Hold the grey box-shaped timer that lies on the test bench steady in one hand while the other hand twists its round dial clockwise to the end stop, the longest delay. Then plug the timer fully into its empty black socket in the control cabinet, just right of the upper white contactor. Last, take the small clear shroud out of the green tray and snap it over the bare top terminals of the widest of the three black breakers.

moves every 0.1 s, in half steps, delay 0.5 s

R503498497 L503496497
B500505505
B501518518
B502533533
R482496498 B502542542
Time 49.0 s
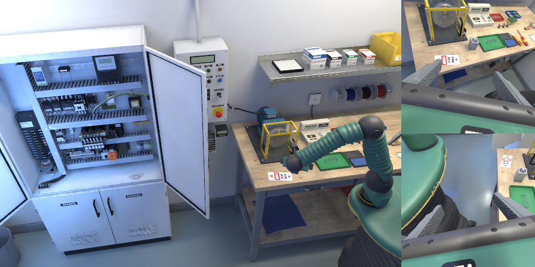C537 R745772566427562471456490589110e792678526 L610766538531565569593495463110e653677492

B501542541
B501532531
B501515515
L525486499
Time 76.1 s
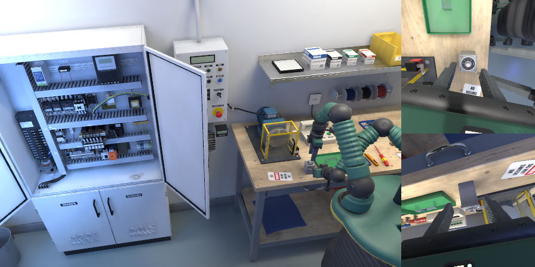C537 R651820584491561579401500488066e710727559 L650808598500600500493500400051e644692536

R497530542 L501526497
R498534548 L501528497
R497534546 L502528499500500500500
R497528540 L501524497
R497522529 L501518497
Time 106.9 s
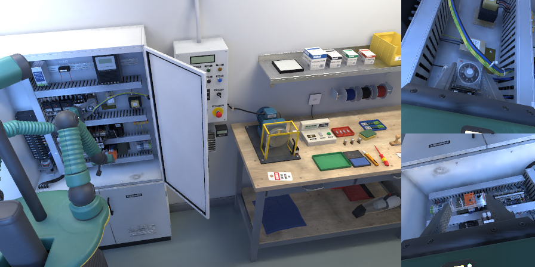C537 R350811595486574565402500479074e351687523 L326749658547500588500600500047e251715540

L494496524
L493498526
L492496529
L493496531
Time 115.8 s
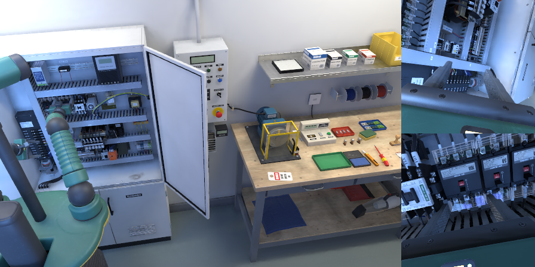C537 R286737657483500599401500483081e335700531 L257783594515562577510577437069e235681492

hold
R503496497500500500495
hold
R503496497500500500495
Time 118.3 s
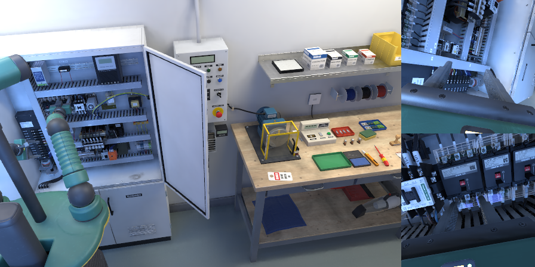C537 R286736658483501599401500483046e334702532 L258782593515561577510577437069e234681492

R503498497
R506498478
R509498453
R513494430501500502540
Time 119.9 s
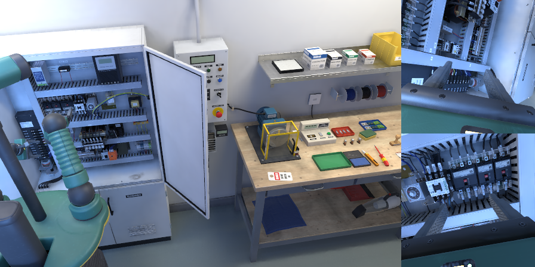C537 R291739629483500599401500483090e341686517 L257783594515562577510577437069e234681492

hold
hold
hold
hold
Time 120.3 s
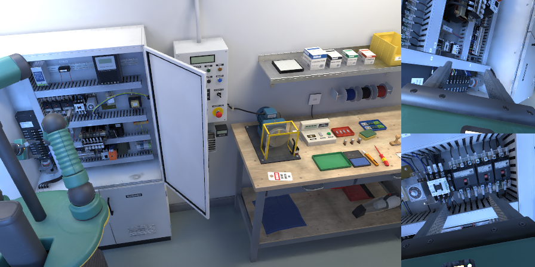C537 R291739628483500599401500483090e341686517 L257783594515562577510577437069e234681492

hold
hold
hold
hold
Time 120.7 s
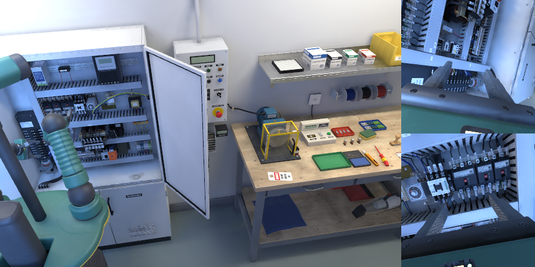C537 R291739628483500599401500483090e341686517 L257783594515562577510577437069e234681492

hold
hold
hold
hold
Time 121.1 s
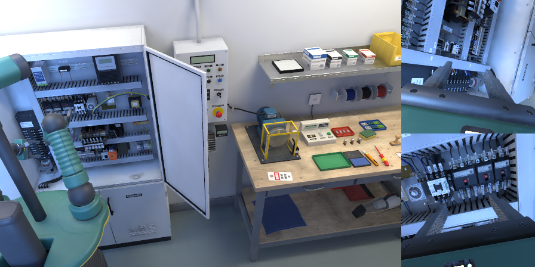C537 R291739628483500599401500483090e341686517 L257783594515562577510577437069e234681492

done
